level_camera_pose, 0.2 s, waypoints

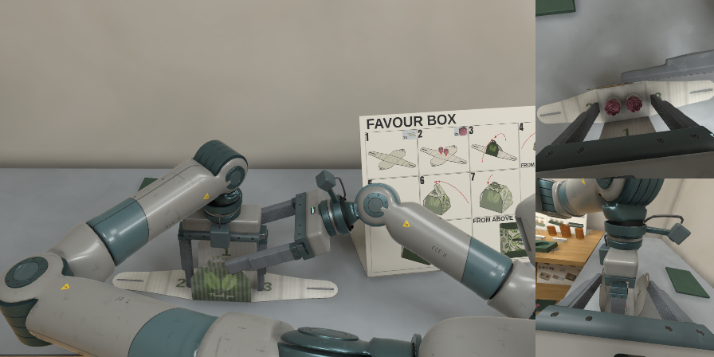R -43 763 935, -92 38 5, 5 0 100, 106. L -64 848 934, 1 100 6, 100 -1 -6, 118. Camera 862, 1 55 83, 100 -2 0
R489691484408538505505500600106 L484712483501600506600499494118

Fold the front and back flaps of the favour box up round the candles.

R489690484408538505505500600106 L484711483500600507600500494118
